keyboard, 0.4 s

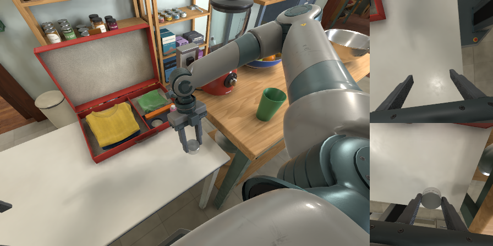R 31 544 353, 15 97 -22, 83 0 56, 53. L -449 482 69, 0 100 0, 56 0 -83, 100. Base. Camera 625, 0 76 65, 100 0 0

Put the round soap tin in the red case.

R> a45 r10 w45 x6
